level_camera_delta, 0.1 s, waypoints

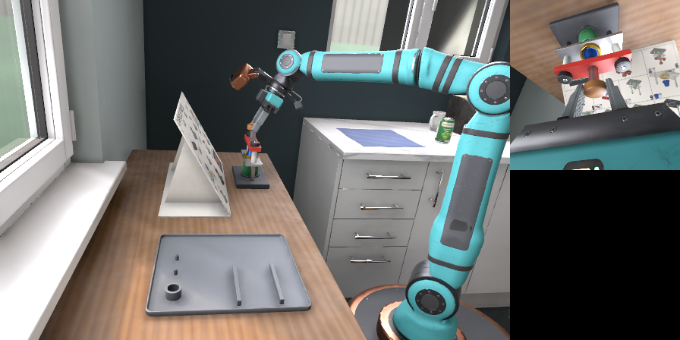R 21 285 1177, -46 88 -7, 14 0 -99, 39. Camera 473, 3 35 94, 100 -8 0

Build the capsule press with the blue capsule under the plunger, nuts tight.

R500511500500500500490
